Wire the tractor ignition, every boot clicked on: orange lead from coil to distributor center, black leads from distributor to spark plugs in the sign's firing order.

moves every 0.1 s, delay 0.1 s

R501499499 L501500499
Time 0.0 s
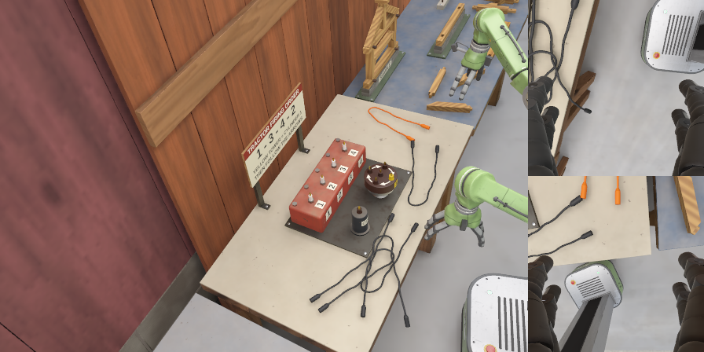C546 R634795610484599499562511577126t518426647i518574647m482574647r482426647e670760544 L588810462494599510597508478126t518574647i518426647m482426647r482574647e659770424

B505501494
B516504479
B527506463
B532507457
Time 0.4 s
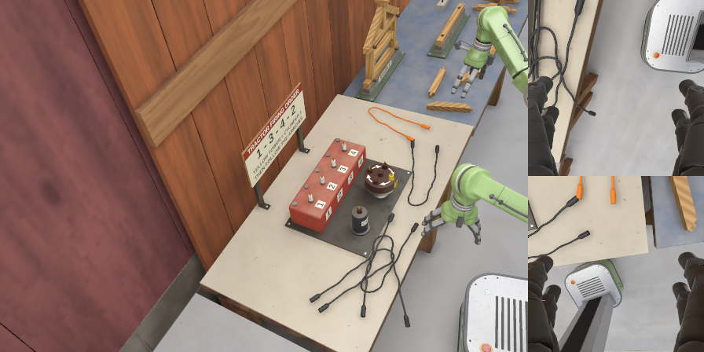C546 R637794612483599499566512575126t518426647i518574647m482574647r482426647e669760544 L585809466494599510596509474126t518574647i518426647m482426647r482574647e654770425

B528506463
B516503479
hold
hold
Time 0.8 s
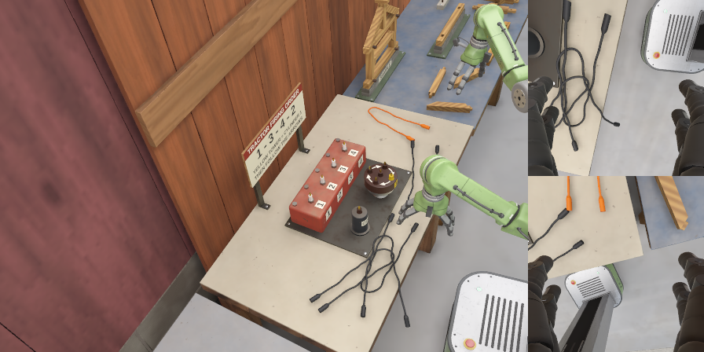C546 R636795618485599500572511568126t518426647i518574647m482574647r482426647e665760546 L571811477497599510594507466126t518574647i518426647m482426647r482574647e638770429

hold
hold
R494501500
L492502501
